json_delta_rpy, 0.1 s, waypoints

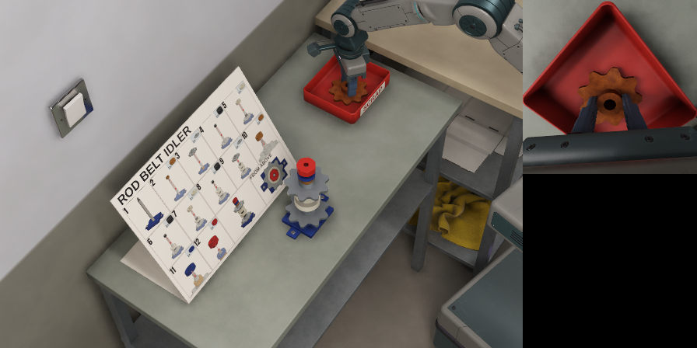R 638 195 26, 0 0 -100, 91 -42 0, 35. Camera -399 1219 1621, 49 -35 -80, -64 -76 -6

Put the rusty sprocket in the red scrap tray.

{"arm": {"position": {"x": -0.2, "y": -0.1, "z": -0.4}, "rotation": {"roll": 0.0, "pitch": -0.1, "yaw": 0.6}, "grip": 0.59}}
